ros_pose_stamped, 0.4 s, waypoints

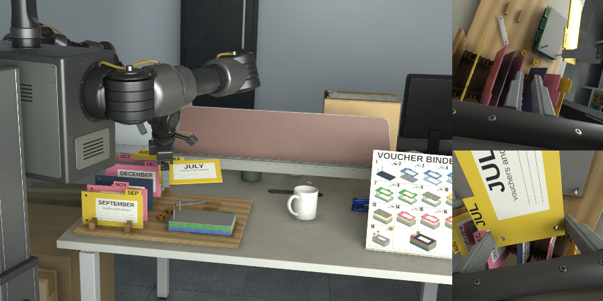R 539 -63 933, 37 19 -91, -76 -51 -41, 104. L 660 95 1016, -10 -57 -82, -85 -38 37, 14. Base. Camera -981 -974 1489, 87 41 -27, 43 -90 3
right_pose: {position: {x: 0.5390, y: -0.0629, z: 0.9334}, orientation: {x: -0.860, y: 0.466, z: -0.118, w: 0.175}}
right_gripper: {position: 0.1045}
left_pose: {position: {x: 0.6603, y: 0.0949, z: 1.0158}, orientation: {x: 0.825, y: -0.478, z: 0.104, w: 0.282}}
left_gripper: {position: 0.0143}
base: {forward: 0.0000, left: 0.0000, turn_left: 0.000}

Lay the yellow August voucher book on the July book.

right_pose: {position: {x: 0.5441, y: -0.0975, z: 0.9105}, orientation: {x: -0.822, y: 0.568, z: -0.029, w: 0.038}}
right_gripper: {position: 0.0950}
left_pose: {position: {x: 0.7031, y: 0.1602, z: 0.9876}, orientation: {x: 0.788, y: -0.565, z: 0.183, w: 0.162}}
